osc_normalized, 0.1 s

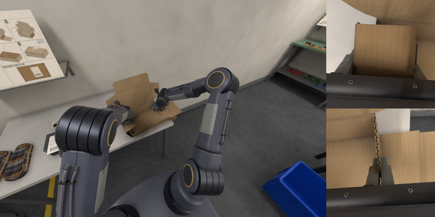R 564 -252 30, 40 3 -92, 7 -100 0, 2. L 555 -17 44, 46 0 -89, 7 -100 3, 73. Base. Camera 44 -37 664, 60 -30 -74, -45 -90 0

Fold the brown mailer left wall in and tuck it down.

[0.000, 0.000, 0.000, 0.000, 0.000, 0.000, 0.94, -0.003, 0.002, 0.027, -0.062, 0.031, -0.015, -0.67, 0.000, 0.000, 0.000]
